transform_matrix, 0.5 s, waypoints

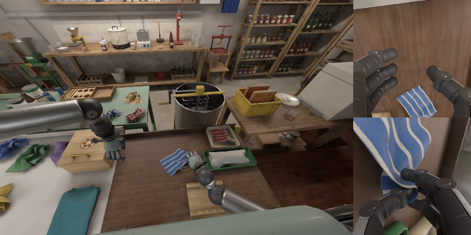R 470 -135 47, 76 10 -64, 61 20 77, 0, tips 0 -5 144, 23 -6 144, 0 10 150, -23 -2 144. L 466 257 186, -1 0 -100, 98 -18 0, 40, tips 0 30 145, 23 -28 147, 0 -28 147, -23 -28 147. Base. Camera 134 -8 779, 68 -8 -73, -11 -99 0
right matrix: -0.206 0.612 0.763 0.470 0.975 0.199 0.103 -0.135 -0.088 0.765 -0.638 0.047; gripper: 0.000; thumb: 0.000 -0.005 0.144; index: 0.023 -0.006 0.144; middle: 0.000 0.010 0.150; ring: -0.023 -0.002 0.144
left matrix: 0.177 0.984 -0.005 0.466 0.984 -0.177 -0.003 0.257 -0.003 -0.005 -1.000 0.186; gripper: 0.040; thumb: 0.000 0.030 0.145; index: 0.023 -0.028 0.147; middle: 0.000 -0.028 0.147; ring: -0.023 -0.028 0.147
base: 0.000 0.000 0.000

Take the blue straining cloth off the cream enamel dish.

right matrix: -0.187 0.662 0.726 0.462 0.981 0.165 0.102 -0.136 -0.052 0.732 -0.680 0.037; thumb: 0.000 0.005 0.139; middle: 0.000 -0.005 0.143
left matrix: 0.183 0.983 -0.006 0.467 0.983 -0.183 -0.006 0.257 -0.007 -0.005 -1.000 0.186
base: -0.001 0.000 0.000
